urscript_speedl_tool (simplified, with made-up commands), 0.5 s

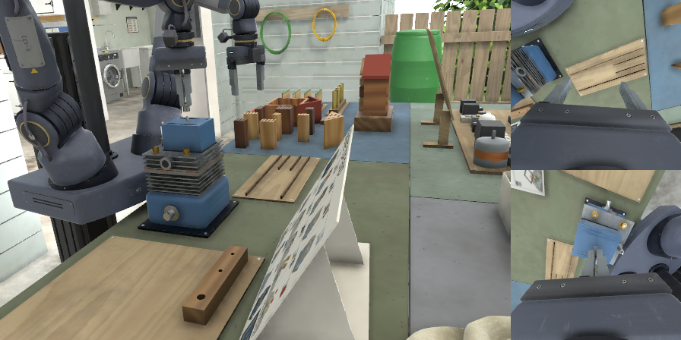R -171 169 963, 0 100 0, -100 0 -6, 3. L -31 188 1225, 0 100 0, 71 0 71, 92. Base. Camera 462, -2 34 94, 100 5 0

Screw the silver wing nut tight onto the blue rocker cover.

right: speedl(in_tool([0.001, 0.000, 0.037, 0.00, 0.00, 0.00]), a=5)
right: rq_move(254)
left: speedl(in_tool([0.000, 0.000, 0.000, 0.00, 0.00, 0.00]), a=5)
left: rq_move(41)
set_base([0.000, 0.000, 0.000])
